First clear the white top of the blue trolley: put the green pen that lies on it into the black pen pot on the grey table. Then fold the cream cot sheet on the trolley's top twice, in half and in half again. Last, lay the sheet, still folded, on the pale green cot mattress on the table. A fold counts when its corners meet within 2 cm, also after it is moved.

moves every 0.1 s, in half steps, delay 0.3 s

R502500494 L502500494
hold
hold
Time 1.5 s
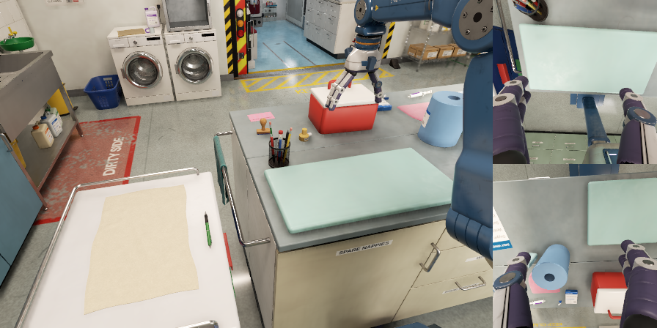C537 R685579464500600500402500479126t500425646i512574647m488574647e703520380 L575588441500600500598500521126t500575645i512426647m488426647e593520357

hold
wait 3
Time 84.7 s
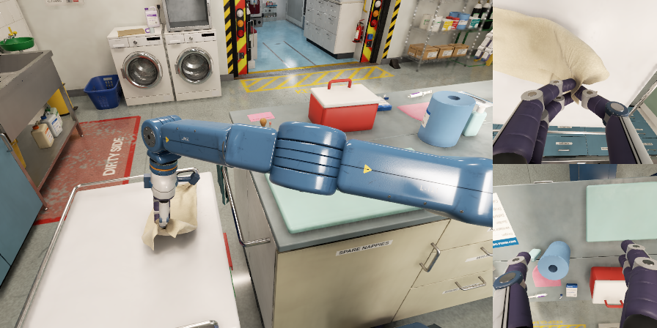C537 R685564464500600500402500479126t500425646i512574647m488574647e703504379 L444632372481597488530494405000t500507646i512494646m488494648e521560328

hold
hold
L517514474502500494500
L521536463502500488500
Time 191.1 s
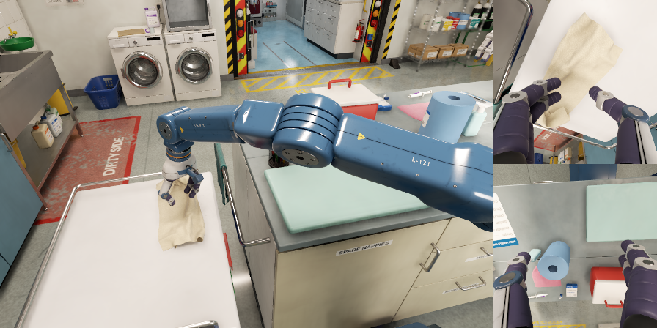C537 R685564464500600500402500479126t500425646i512574647m488574647e703504379 L450636395486599504426492433040t500529646i512472647m488472647e523558342

L517494455492524497500
L513494473
hold
hold
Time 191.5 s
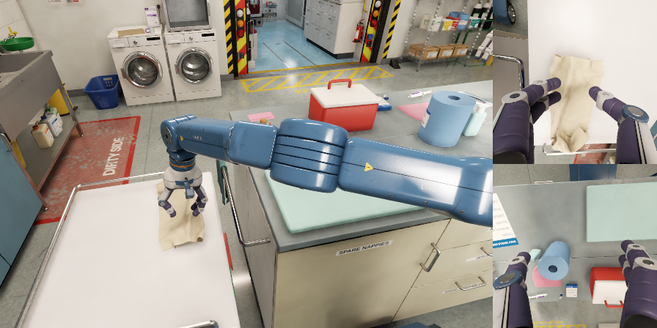C537 R685564464500600500402500479126t500425646i512574647m488574647e703504379 L454636383487599496406486470040t500529646i512472647m488472647e521560327

L522514478503500491500t500495500i500505500m500505500
L534538474506500483500t500494499i500505499m500505499
L537548470506498481500t500496500i500504500m500504500
L534546474505498480500t500492498i500507498m500507498
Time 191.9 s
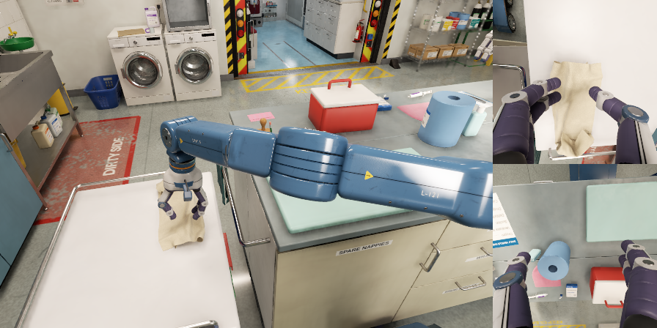C537 R685564464500600500402500479126t500425646i512574647m488574647e703504379 L455636381488599495404487474040t500529646i512472647m488472647e521560326

L527534477503500486500t500500501i500500501m500501500
L521524482502500494500i500500501
L516518484t500503501i500498501
L512516483
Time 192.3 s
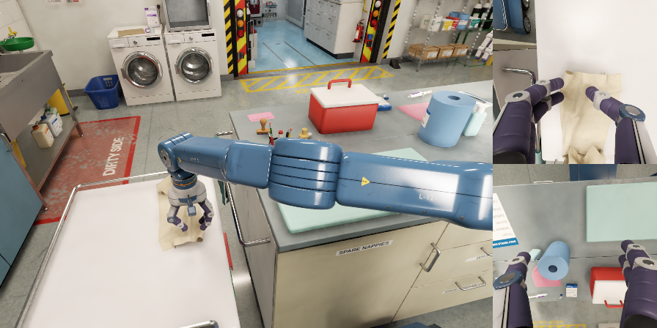C537 R685564464500600500402500479126t500425646i512574647m488574647e703504379 L460647379501600499404501473029t500524645i512477646m488477646e520564326

L510516484
L511516485
L511506487
hold
